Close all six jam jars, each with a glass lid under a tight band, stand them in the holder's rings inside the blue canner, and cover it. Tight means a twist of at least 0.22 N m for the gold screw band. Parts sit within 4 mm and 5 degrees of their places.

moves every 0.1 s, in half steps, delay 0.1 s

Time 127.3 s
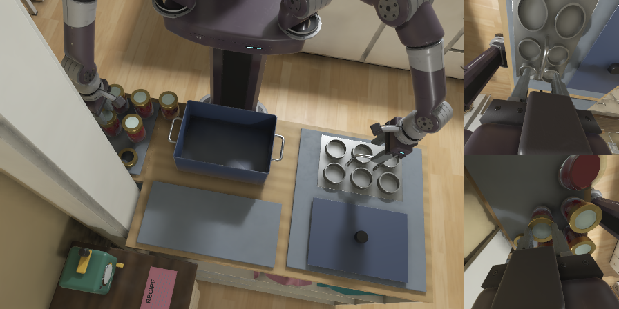C567 R415744383500600500534500594039e435631415 L613738354483598503483500401046e593637396

R498526502500620500500
R498526500500620500500
R498526500500620500500
R498526500500620500500
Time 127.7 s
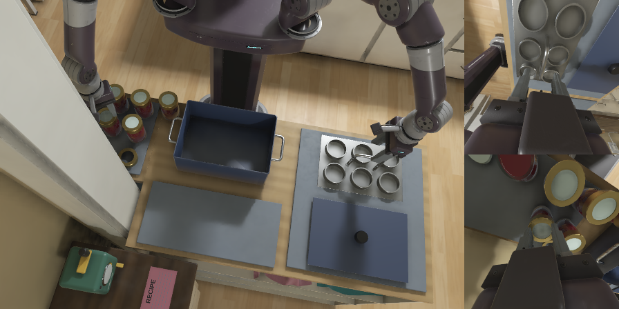C567 R415744383500600500595500532039e435631415 L613738355483598503483500401046e593637396

R498526500500610500500
R498526500500574500500
R498526502500534500500
hold
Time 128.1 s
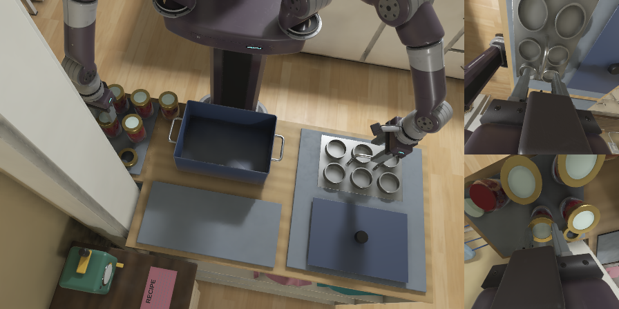C567 R415745382500600500595500467039e435631415 L613738354483598503483500401046e593637396

hold
R498506504
R493488507502494500506
R464476525502458500500
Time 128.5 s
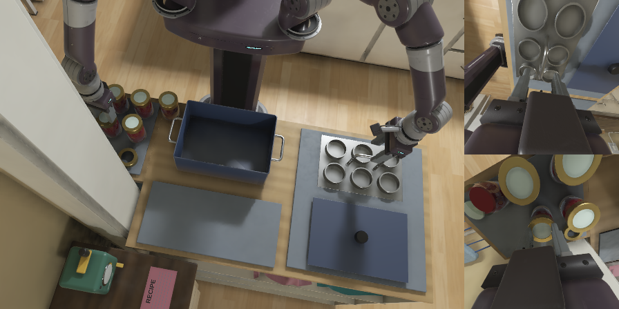C567 R415744382500600500594500466041e435631415 L613738354483598503483500401046e593637396

R436472547500420500507
R421480560498398500500
R415490561500390500507
R413500559500388500500
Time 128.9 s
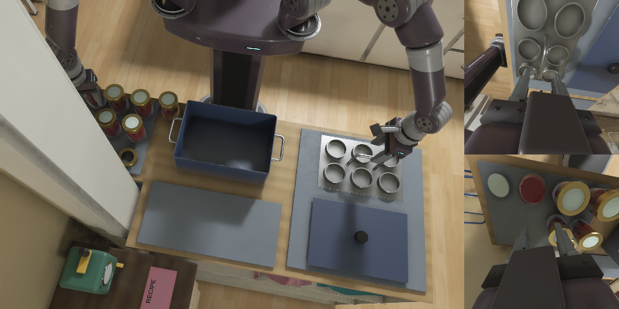C567 R401740392500600499597500526059e430628422 L613738354483598503483500401046e593637396

R411510559500386500507
R415528557500390502500
R421546556500398502500
R442564543502426502500
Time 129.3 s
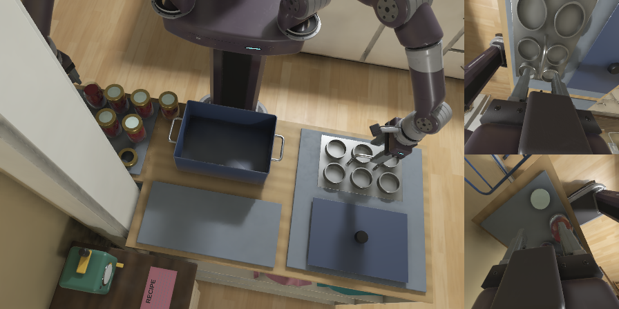C567 R383744404501600499546501589066e419632428 L612738354483598503483500401046e593637396

R464572527502452502500
R485558513500476502500
R496538506
R500516504
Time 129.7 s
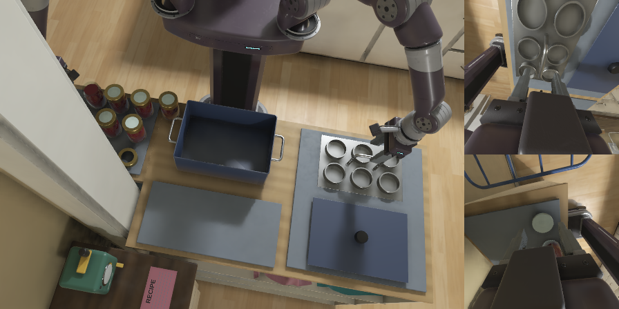C567 R376757409501600500516500599066e410642429 L612738354483598503483500401046e593637396

hold
hold
hold
R504510502
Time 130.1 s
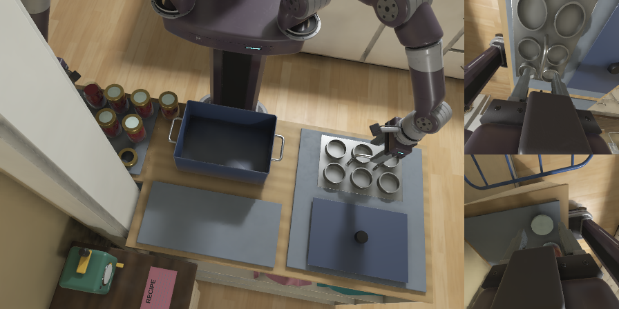C567 R376758409500600500517500599066e409644428 L612738354483598503483500401046e593637396

R506522504
R506530504
R502532502
R500524502
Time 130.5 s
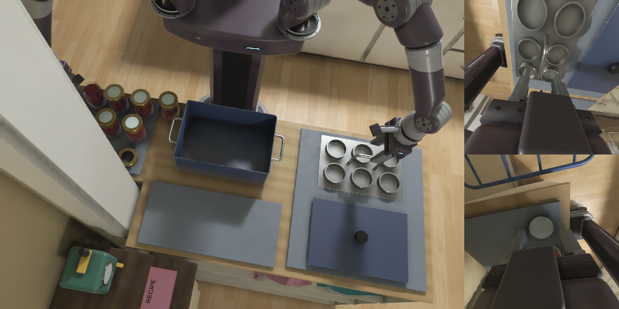C567 R377764410500600500517500599066e408647428 L612738354483598503483500401046e593637396

R502512502500500500479
hold
hold
hold
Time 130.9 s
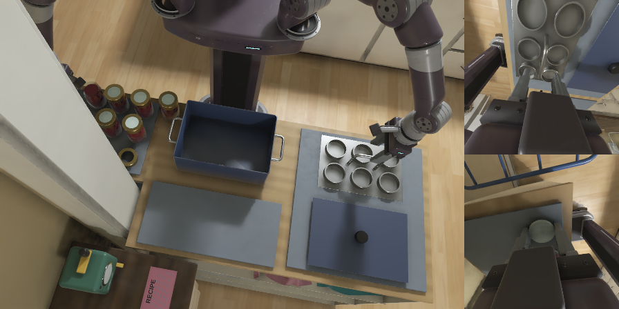C567 R377766409500600500517500599051e407649427 L612738354483598503483500401046e593637396

hold
R500498502500500500494
R500496502
R500482502
R502460500500498500500
R508434499500490500500
R514412497500482500500
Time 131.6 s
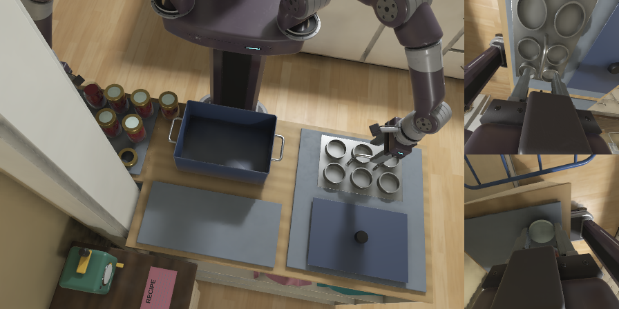C567 R377762409500600500516500599051e408646428 L612738354483598503483500401046e593637396

R527416494500472498500
R533428491500464498500
R531452493500468498500
R523472494500476498500
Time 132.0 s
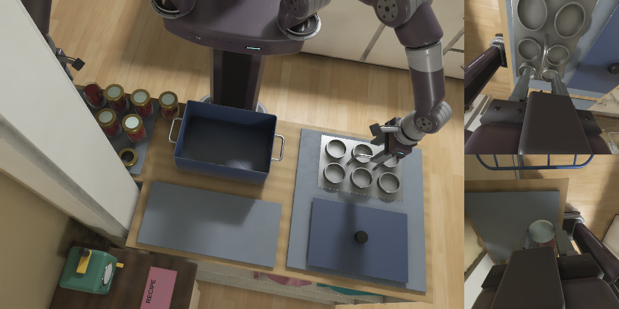C567 R382745408500600499497501600051e417633430 L612738354483598503483500401046e593637396

R510488497500486500500
hold
hold
R518500505
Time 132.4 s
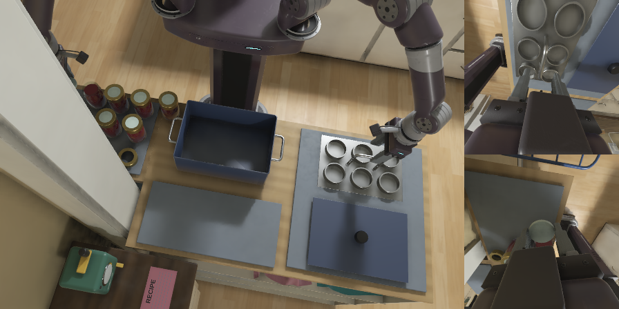C567 R385742407500600500485500599051e420630430 L612738354483598503483500401046e593637396

R536500505
R550498506
R556500507
R550504506
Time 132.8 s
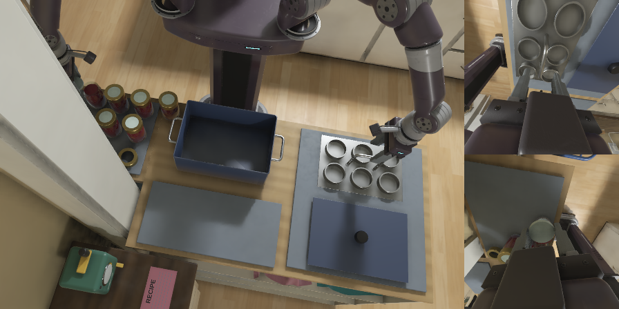C567 R391742407499600500485500599051e423628430 L612738354483598503483500401046e593637396

R538506505
R520510504500500498500
R508514503
R500514502
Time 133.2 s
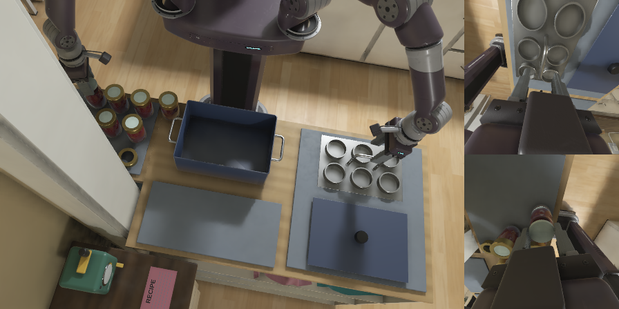C567 R400744408500600500485500599051e426627430 L612738354483598503483500401046e593637396

R498512504
R500510504
R500506502
hold
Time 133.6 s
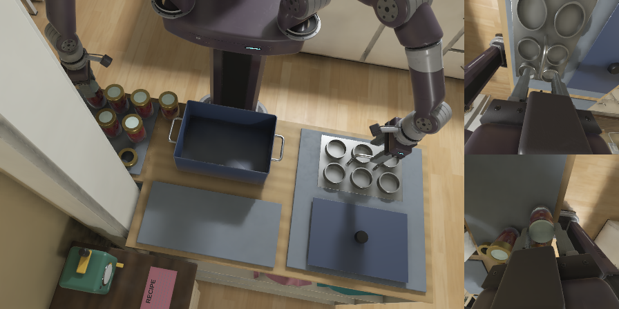C567 R400747408500600500485500599051e425629429 L612738354483598503483500401046e593637396

R502504504502500500516
hold
R500504502
hold
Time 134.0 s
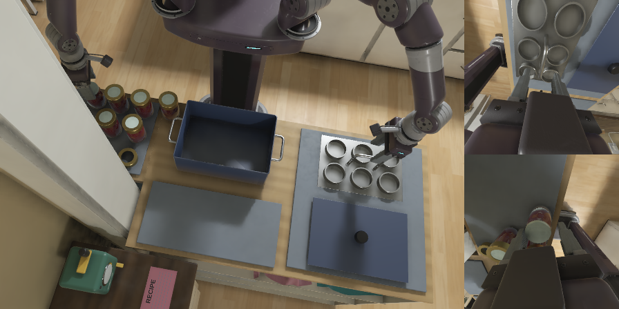C567 R400747408500600500485500599066e425629429 L612738354483598503483500401046e593637396

R500500502
R500486500500498500500
R501472490500492500500
R504470456500474500500
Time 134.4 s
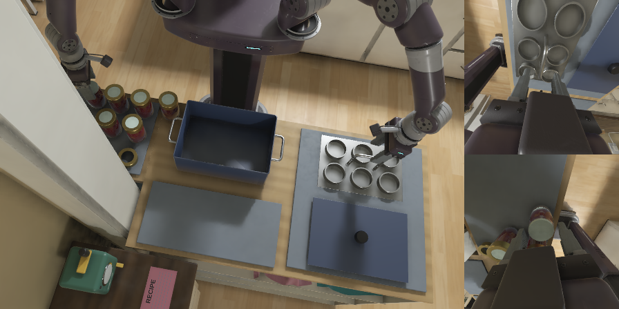C567 R400746408500600500485500599067e426628429 L612738354483598503483500401046e593637396

R507476420500454500503
R511488397500440500500
R518496385500434498500
R535500389500430498500
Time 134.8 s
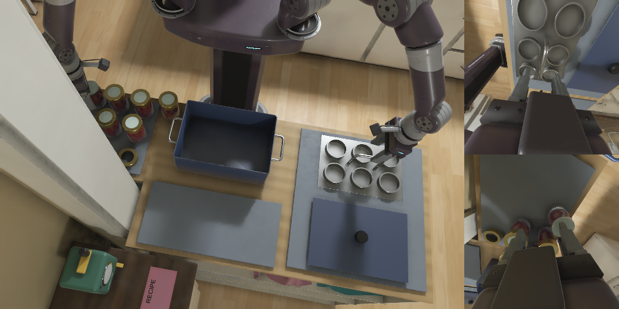C567 R401741393499600500456500590070e429628422 L612738354483598503483500401046e593637396

R555500396498426500503
R576500412498426500500
R591504423498428500500
R591524439498436498500
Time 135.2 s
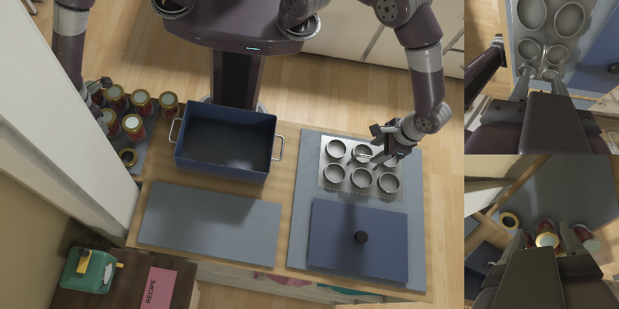C567 R412741370500600501416499554073e436633410 L612738354483598503483500401046e593637396

R580546451498446498500
R553562468498464498500
R529568484498480498500
R512552495
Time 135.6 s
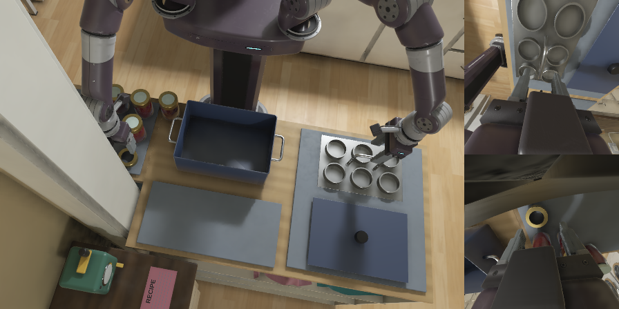C567 R428750358500600501402499518073e444641401 L613738354483598503483500401046e593637396

R504534502498498500500
R500516504
hold
hold
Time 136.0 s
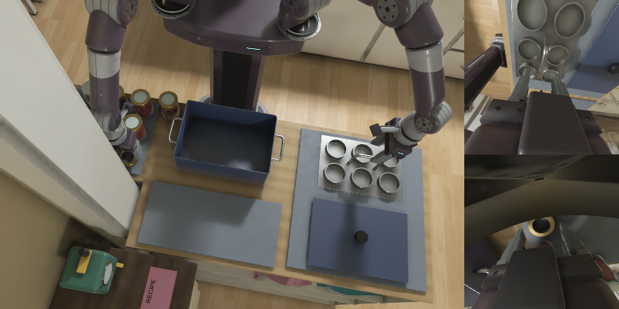C567 R430758357500600501401500515073e444647397 L612738354483598503483500401046e593637396

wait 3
R498498502
hold
hold
R498510502
R498522502
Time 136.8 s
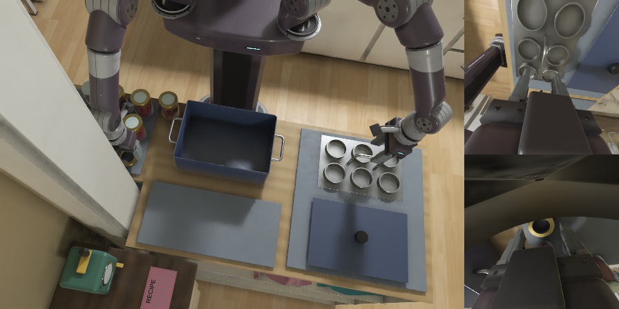C567 R430758357500600500401500515073e444647397 L613738354483598503483500401046e593637396

R498532502
R500534504
R500524504
R500510502498500500478
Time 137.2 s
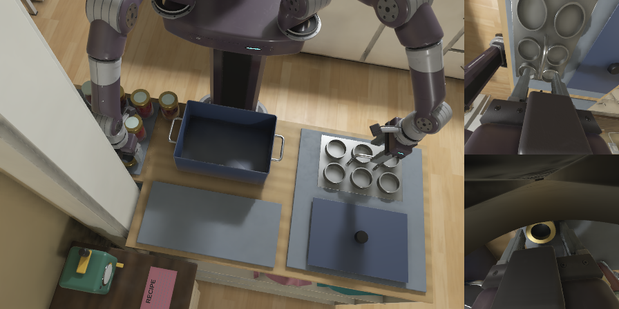C567 R430764357500600501401500515073e443652395 L612738354483598503483500401046e593637396

hold
hold
hold
hold
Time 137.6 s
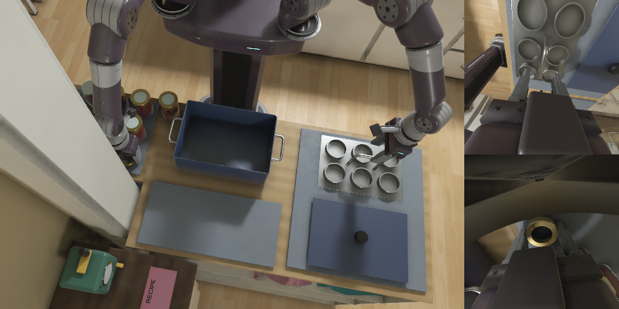C567 R430766357500600500401500515059e443653395 L612738354483598503483500401046e593637396

hold
R498496502
R498482502
R498462502500498500500
R494434503500494500500
R487412509500486500500
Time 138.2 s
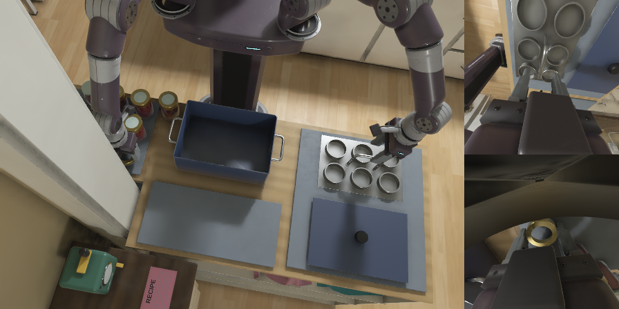C567 R429760357500600500401500513059e443650396 L612738354483598503483500401046e593637396

R470402520502468500500
R451404532502448500500
R430434544502426498500
R417464557502406500500
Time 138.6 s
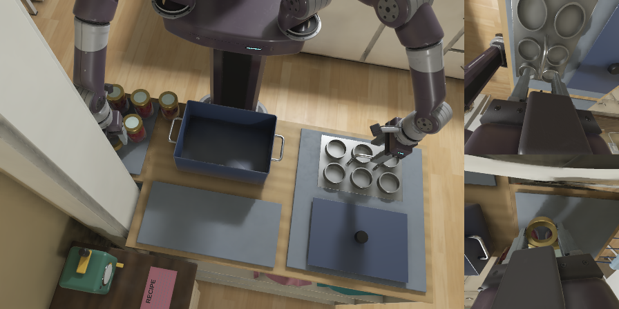C567 R422741362500600499401500484059e442636405 L613738354483598503483500401046e593637396

R420486568502400500500
R433496577502400500500
R449498586500398500500
R458498595500396502500
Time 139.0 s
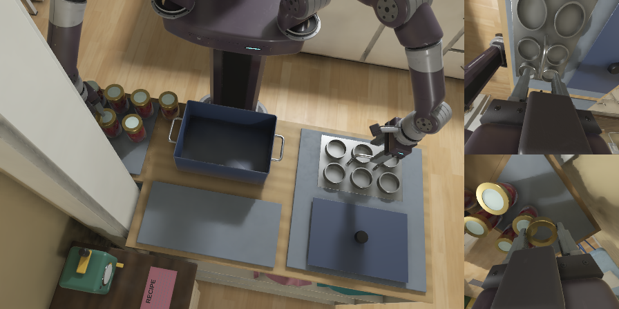C567 R407738377501600500439500421059e434631414 L612738354483598503483500401046e593637396

R470498600500398502500
R476498600502398500500
R482500591502410500500
R490500575502428500500
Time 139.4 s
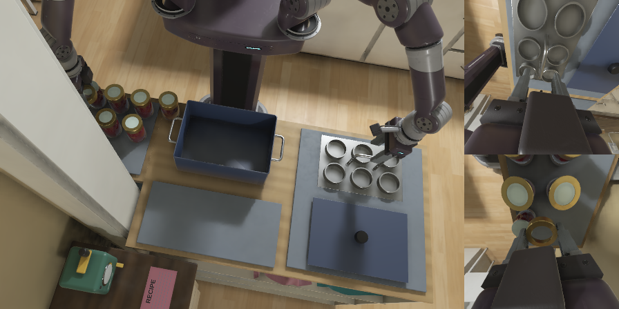C567 R400738400500600499517499401059e429625428 L612738354483598503483500401046e593637396

R493500556502448500500
R495498538500466500500
R498500522500482500500
hold
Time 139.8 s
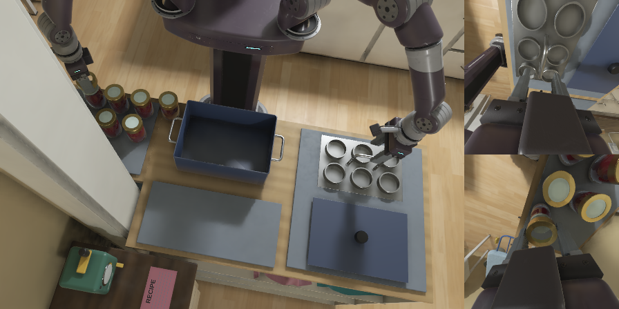C567 R399738408500600500543499410059e429624432 L612738354483598503483500401046e593637396

hold
hold
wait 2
R502498502
hold
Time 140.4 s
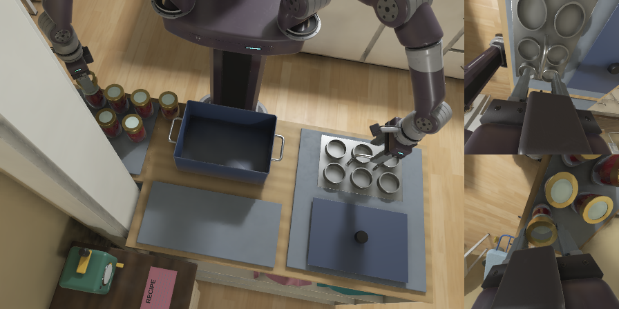C567 R399738408500600500544500410059e429624432 L612738354483598503483500401046e593637396

hold
hold
R498512502
R494524500
R494526500
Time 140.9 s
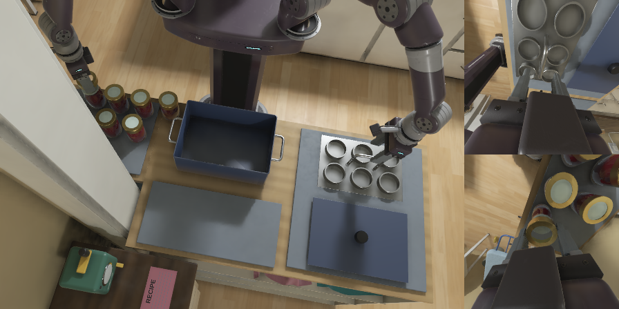C567 R400739408500600500544500410059e428624432 L612738354483598503483500401046e593637396

R498520500
R500516502
R500512504
R502506504
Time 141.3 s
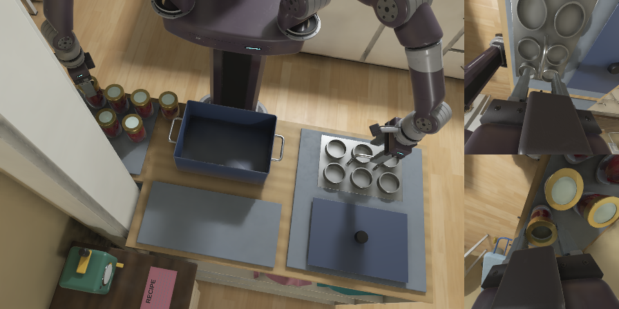C567 R399744408500600500544500410059e426628430 L612738354483598503483500401046e593637396

hold
hold
hold
R500508502 L498520502
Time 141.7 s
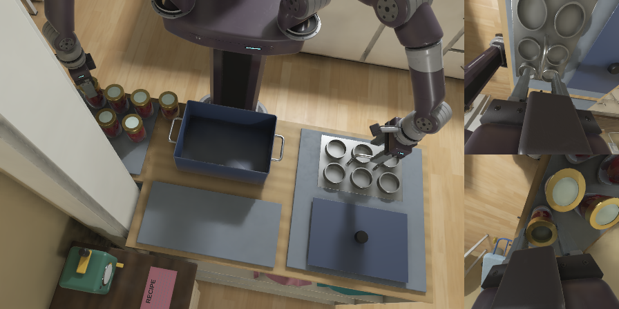C567 R399745408500600500544500410059e425628429 L612738354483598503483500401046e593637396

R500514502500508500500 L496544502
R500510500500550500500 L498550502
R500510502502594500500 L498546502
R498506504502616500500 L498530502
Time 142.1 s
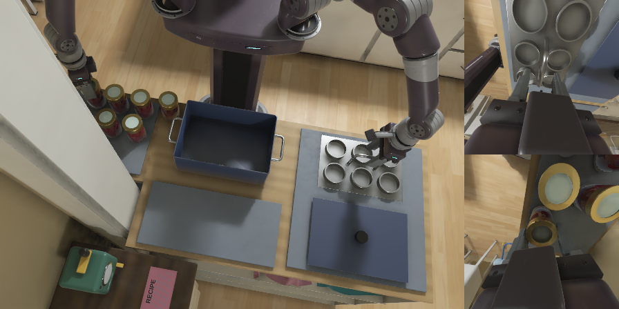C567 R399747408500600500520500402059e425629429 L612747354482598503483500401046e594642394

R500504504500618500500 L498512502498500498460
R500504504500618500500 L500502502498500498460
R500504502500618500500 L500498502500500500463
R500504502500620500500
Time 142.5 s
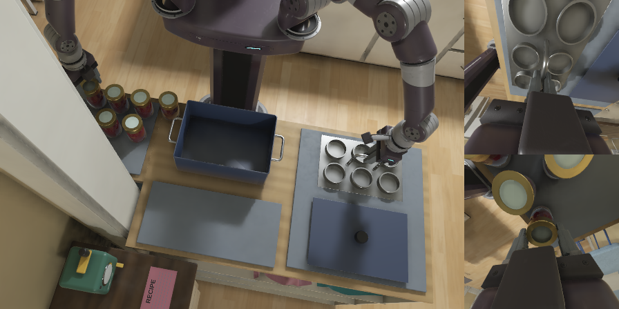C567 R399747408500600500436500423059e424630429 L612750354483599503483500401010e595644392

R500504502500620500500
R500504502500620500500
R500504502502620500500
R500504502500618500500
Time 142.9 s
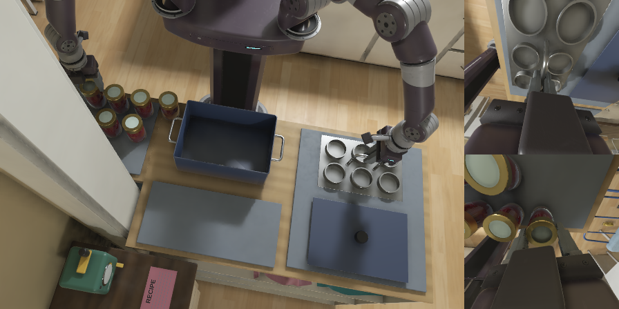C567 R399747408500600500400500502059e424630429 L612750354483599503483500401010e595644392

R498504502500618500500 L500494502
R498504500500620500500 L500480502
R498504502500618500500 L496456502
R498504502500620500500 L490426505
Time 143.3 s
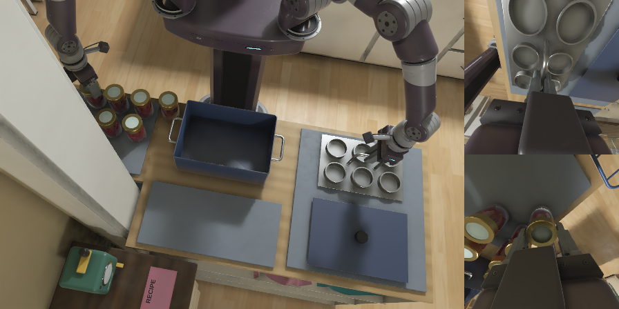C567 R400747408500600500438500579059e424630428 L612748354483598503483500401009e595644393

R498504502500622500500 L479400508
R496504502500622500500 L460396517
R496504502500618500500 L440408527
R496504504500620500500 L417428535
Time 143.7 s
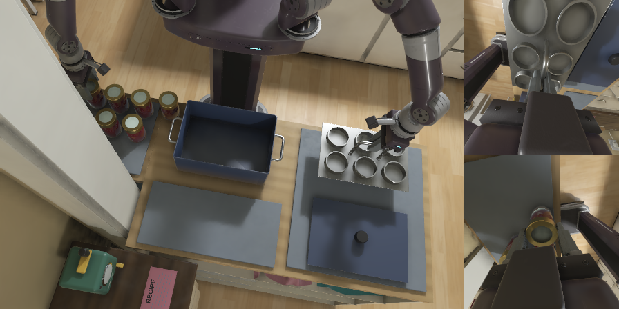C567 R399748408500600500524500597059e424630428 L606729357483599503483500401009e588631399

R498504504500618500500 L402452540
R498504504500620500500 L392472543
R498504504502620500500 L390484541
R498504504500620500500 L387492537
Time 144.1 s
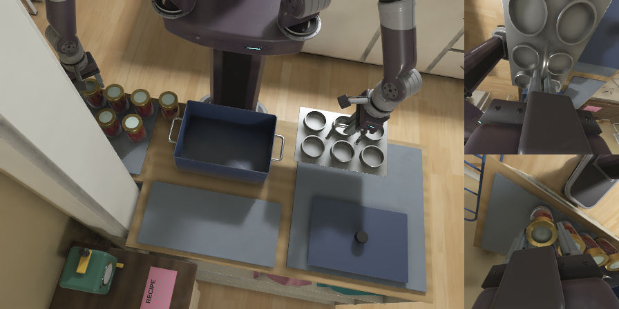C567 R399748408500600500591500542059e424630428 L585721365484599503483500401010e575619409

R498504504500612500510 L385494529
R498504504500572500500 L384494520
R498502502500516500500 L385494512
R500496502500454500500 L385496506
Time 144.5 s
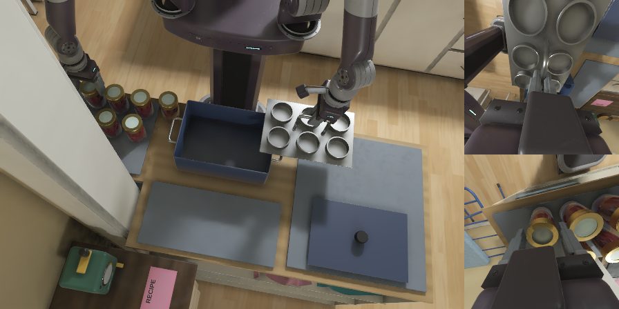C567 R399749408500600500598500479069e424630428 L561721370484599503483500401009e564615415

R502494502500406500500 L387496503
R502494502500386500500 L388496499
R502494502500382500500 L386496495
R502490502500382500500 L386494491498500502500
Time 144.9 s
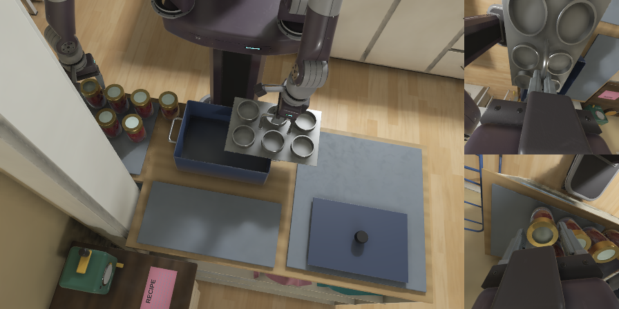C567 R399748408500600500589500546069e424630428 L536721371484599504483501401009e554614416

R502486502500380500500 L389494489
R502484504500382498500 L404496490
R502482504500380498500 L422496492
R502482502500382500500 L444494493
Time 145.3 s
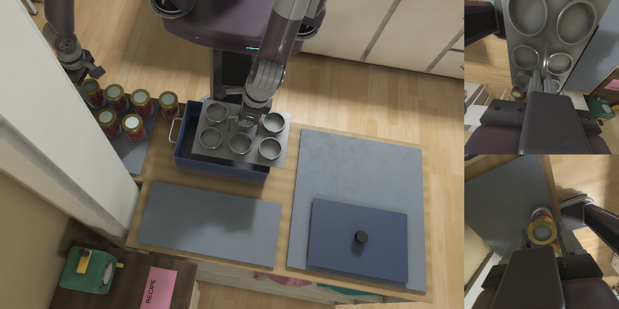C567 R399745408500600500519500598069e425628429 L514721368484599503483501401009e544616413

R502484502500382500500 L462496495
R502488502500380500500 L482496499
R502494502500382500470
R504498502500382500500
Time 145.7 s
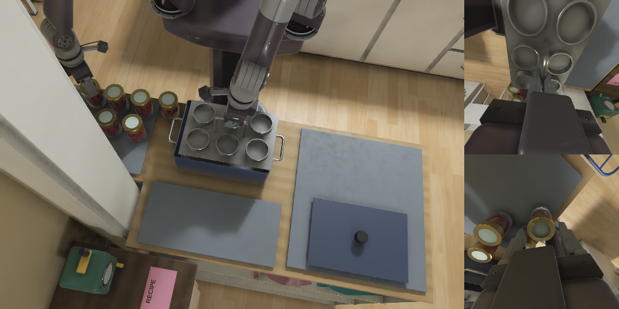C567 R399743408500600500435500576069e427626430 L507721368483599503483500401009e540618411

R504498502500380498500
R502498502500380500500 L502496500
R500498502500382500500
R502498502500384500500
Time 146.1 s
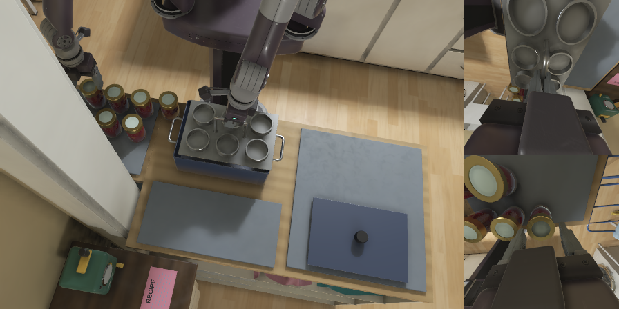C567 R399743408500600500400500496061e426626430 L507721367483599503483500401009e540618411

R502498500500382500500
R504500502500382500500
R502502502498388500500
R502502502498432500500
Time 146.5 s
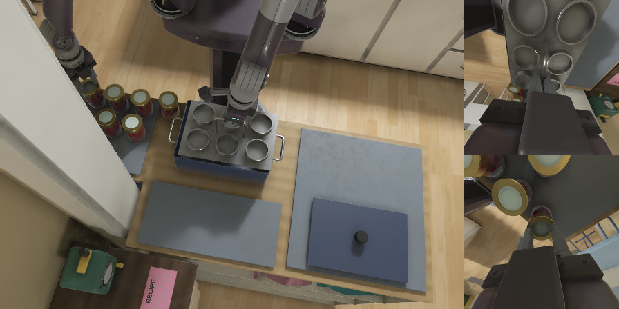C567 R399743408500600501440501420039e426627430 L507721367483599503483500401009e540618411

R502500502500476502500
hold
R502496502500500500500
hold
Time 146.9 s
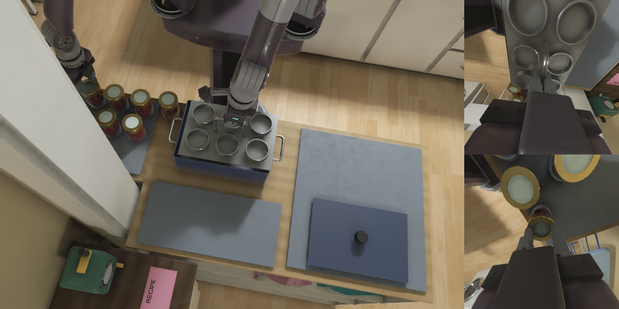C567 R399743408500600500457500410039e426627430 L507721367483599503483500401009e540618411

R502498502
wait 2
R504498502 L504494502
R506496500 L506496502
R504496500 L506496502
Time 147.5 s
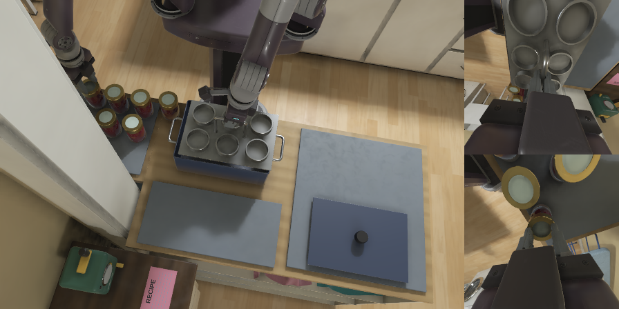C567 R399743408500600500457500410039e426627430 L507721367483599503483500401009e540618411

hold
hold
hold
R502502502
R502506502500508500500
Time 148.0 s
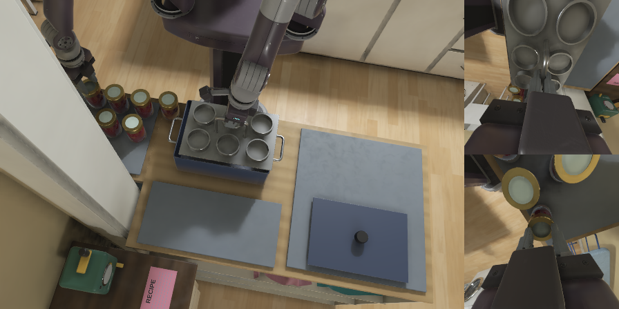C567 R399743408500600500457500410039e426627430 L507721367483599503483500401009e540618411

R502504502500550500500
R504506504500594500500
R502506502500616500500
R502506502500620500500
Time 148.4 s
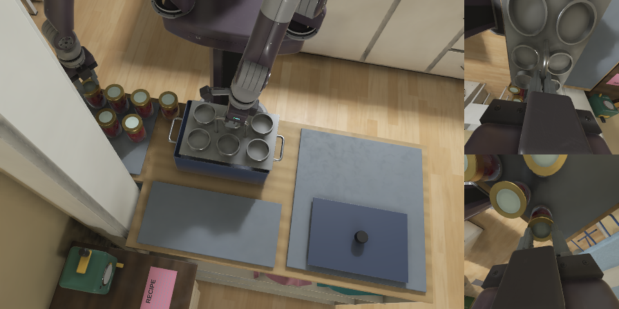C567 R399744408500600500421500438039e426627429 L507721368483599503483500401009e540618411

R502506502500622500500
R502506502500622500500
R502506502500620500500
R502506502500620500500
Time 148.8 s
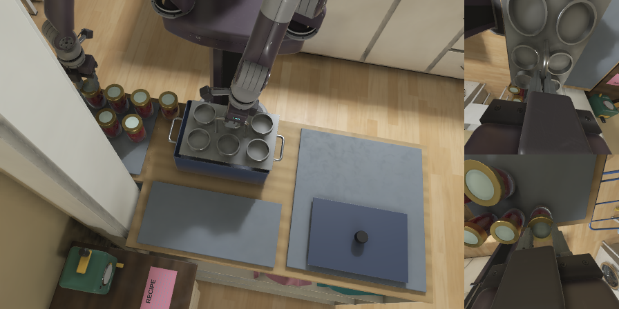C567 R399744408500600500403500524039e426627429 L507721368483599503483500401009e540618411

R502506502500620500500
R502506500500620500500
R502506500500620500500
R502508502500620500500
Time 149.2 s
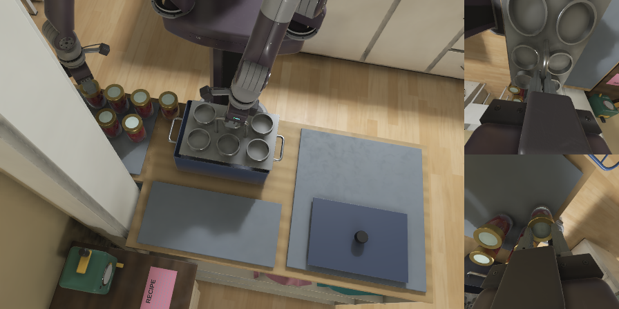C567 R399744408500600500458500591039e426627429 L507721368483599503483500401009e540618411

R502510502500620500500
R502514502500620500500
R502516502500620500500
R502520502500620500500
